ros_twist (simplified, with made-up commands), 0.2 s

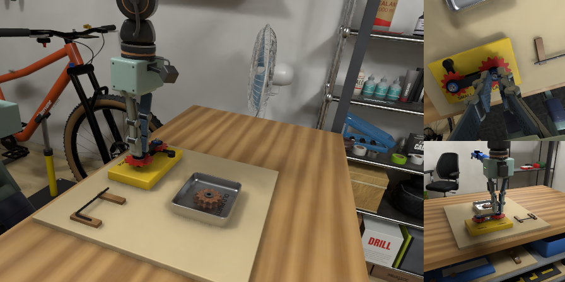R 515 94 90, 0 0 -100, -5 -100 0, 13. Base. Camera 825 -412 372, -26 88 -41, 94 33 10

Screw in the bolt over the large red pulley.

twist: {linear: {x: -0.002, y: -0.001, z: -0.003}, angular: {x: -0.01, y: 0.00, z: 0.87}}
gripper: {position: 0.000}
cmd_vel: {linear: {x: 0.000, y: 0.000}, angular: {z: 0.00}}
